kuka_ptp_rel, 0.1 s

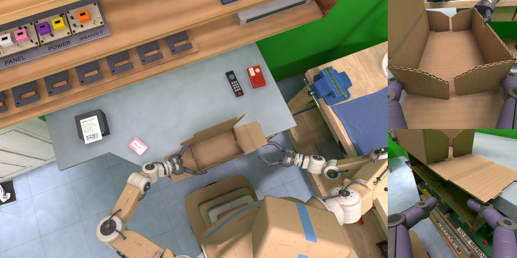R joints 42 75 -116 122 36 8 131, 302 -215 864, 61 73 -31, 77 -64 0, 44, tips 0 -31 146, 0 30 147. L joints 66 48 -94 95 -19 31 140, 383 82 903, 0 -93 -37, -100 0 0, 126, tips 0 73 145, 0 -73 145. Torso joints 493. Base. Camera 239 173 2087, 23 -10 -97, -37 -93 1

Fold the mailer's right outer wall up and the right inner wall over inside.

R: PTP_REL {A1 0.59, A2 0.49, A3 0.25, A4 0.44, A5 -0.88, A6 0.07, A7 0.29}
R: GRIP(44.4)
L: GRIP(114.8)
